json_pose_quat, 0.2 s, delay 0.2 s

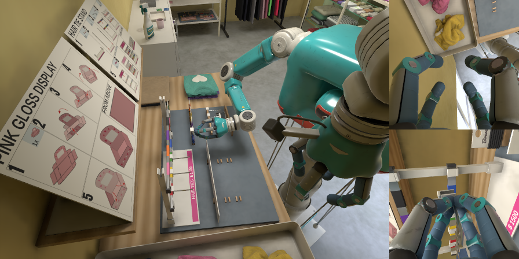R 391 -349 175, 84 -50 -21, 24 69 -69, 0, tips 0 -7 124, 7 0 123, 0 7 124, -7 0 123. L 502 141 552, 0 0 -100, 0 -100 0, 42, tips 0 28 123, 28 0 123, 0 -28 123, -28 0 123. Base. Camera 750 185 861, -37 -58 -72, -82 57 -3
{"right": {"position": [0.391, -0.349, 0.175], "rotation": [0.500, -0.096, 0.771, -0.383], "gripper": 0.000, "thumb": [0.000, -0.007, 0.124], "index": [0.007, 0.000, 0.123], "middle": [0.000, 0.007, 0.124], "ring": [-0.007, 0.000, 0.123]}, "left": {"position": [0.502, 0.141, 0.552], "rotation": [0.000, 1.000, 0.000, -0.001], "gripper": 0.042, "thumb": [0.000, 0.028, 0.123], "index": [0.028, 0.000, 0.123], "middle": [0.000, -0.028, 0.123], "ring": [-0.028, 0.000, 0.123]}, "base": [0.000, 0.000, 0.000]}

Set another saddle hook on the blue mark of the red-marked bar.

{"right": {"position": [0.469, -0.345, 0.185], "rotation": [0.505, -0.093, 0.767, -0.385], "thumb": [0.000, -0.001, 0.121], "index": [0.003, -0.001, 0.121], "middle": [0.000, -0.002, 0.119], "ring": [0.001, -0.001, 0.119]}, "left": {"position": [0.503, 0.142, 0.552], "index": [0.029, 0.000, 0.123], "middle": [0.000, -0.029, 0.123], "ring": [-0.029, 0.000, 0.123]}}
